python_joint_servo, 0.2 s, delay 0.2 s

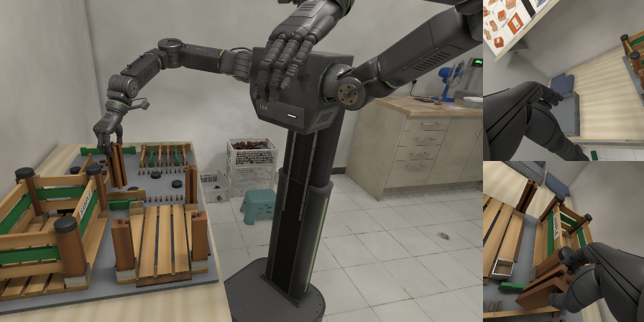R joints 105 67 -120 102 88 -36 6, 539 -298 213, -1 0 -100, 87 49 -1, 29, tips 13 17 104, 20 59 105, 5 59 105, -8 35 47, -18 36 43. L joints -13 127 34 108 107 -63 39, 491 287 500, 0 0 -100, -100 0 0, 81, tips 13 10 103, 18 -89 104, 3 -90 105, -11 -90 102, -24 -88 86. Torso joints 836. Base. Camera 813 531 570, -64 -64 -42, -72 69 7
right.servo_j([1.830, 1.173, -2.101, 1.785, 1.539, -0.629, 0.108])
right.gripper.move(0.029)
right.move_thumb(0.013, 0.017, 0.104)
right.move_index(0.020, 0.059, 0.105)
right.move_middle(0.005, 0.059, 0.105)
right.move_ring(-0.008, 0.035, 0.047)
right.move_little(-0.018, 0.036, 0.043)
left.servo_j([-0.227, 2.221, 0.587, 1.880, 1.871, -1.097, 0.683])
left.gripper.move(0.081)
left.move_thumb(0.013, 0.010, 0.103)
left.move_index(0.018, -0.089, 0.104)
left.move_middle(0.003, -0.090, 0.105)
left.move_ring(-0.011, -0.090, 0.102)
left.move_little(-0.024, -0.088, 0.086)
torso.move(0.836)
base.move(0.000, 0.000, 0.000)

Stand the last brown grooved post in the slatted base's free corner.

right.servo_j([1.794, 1.076, -2.041, 1.782, 1.810, -0.663, -0.307])
right.gripper.move(0.014)
right.move_thumb(0.014, 0.033, 0.101)
right.move_index(0.020, 0.052, 0.104)
right.move_middle(0.005, 0.051, 0.103)
right.move_ring(-0.009, 0.036, 0.047)
left.servo_j([-0.226, 2.222, 0.589, 1.876, 1.874, -1.100, 0.680])
torso.move(0.834)
